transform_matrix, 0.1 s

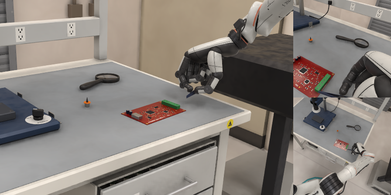R 597 374 33, -36 21 -91, 50 86 0, 0, tips 24 51 154, 26 77 157, 9 62 92, -14 59 83, -30 58 75. Camera -581 443 428, 94 5 -33, 7 -100 5
matrix: -0.787 0.503 -0.357 0.597 0.457 0.864 0.209 0.374 0.414 0.002 -0.910 0.033; gripper: 0.000; thumb: 0.024 0.051 0.154; index: 0.026 0.077 0.157; middle: 0.009 0.062 0.092; ring: -0.014 0.059 0.083; little: -0.030 0.058 0.075

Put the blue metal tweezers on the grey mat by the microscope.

matrix: -0.763 0.503 -0.406 0.566 0.444 0.864 0.237 0.400 0.470 0.001 -0.882 0.045; thumb: 0.024 0.054 0.153; index: 0.026 0.074 0.155; ring: -0.015 0.059 0.082; little: -0.030 0.058 0.076
